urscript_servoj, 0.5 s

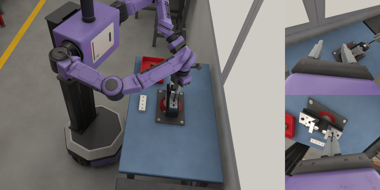R joints 85 7 114 64 -52 -139 -134, 575 -15 1069, 0 0 -100, 87 -49 0, 4. L joints 108 74 75 135 30 65 47, 532 204 1084, 80 -18 -58, -21 -98 0, 60. Torso joints 773. Base. Camera 761 -841 1980, -26 59 -76, 87 48 7
servoj([1.4922, 0.1205, 1.9875, 1.1114, -0.9025, -2.4306, -2.3364]) # right
rq_move(243) # right
servoj([1.8807, 1.2901, 1.3081, 2.3553, 0.5205, 1.1333, 0.8158]) # left
rq_move(93) # left
set_torso([0.773])
set_base([0.000, 0.000, 0.0000])

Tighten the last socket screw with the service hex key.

servoj([1.6199, 0.1679, 1.7642, 1.1092, -0.8297, -2.2125, -1.3868]) # right
rq_move(254) # right
servoj([1.8841, 1.2892, 1.3103, 2.3532, 0.5269, 1.1351, 0.8116]) # left
set_torso([0.771])
set_base([0.000, 0.000, 0.0001])
